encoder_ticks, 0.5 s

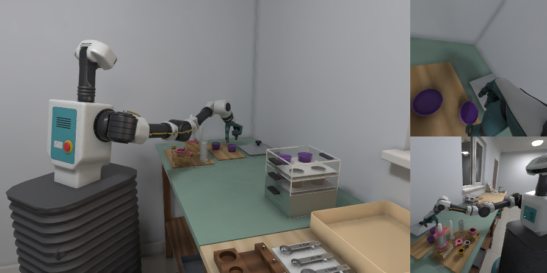R joints 82 2 36 -6 -71 9, 783 -276 80, 0 -1 -100, 98 -20 0, 42, tips 15 8 124, 15 85 126, 6 44 74, -10 40 66, -21 38 59. Torso joints 199. Base. Camera -707 -992 521, 83 50 -25, 51 -86 -1
2985,2074,2460,1984,1236,2155,42,15,8,124,15,85,126,6,44,74,-10,40,66,-21,38,59,199,0,0,2048

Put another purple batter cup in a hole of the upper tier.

2976,2076,2467,1987,1240,2151,41,15,8,124,15,85,126,6,44,74,-10,40,66,-21,39,59,199,0,0,2048
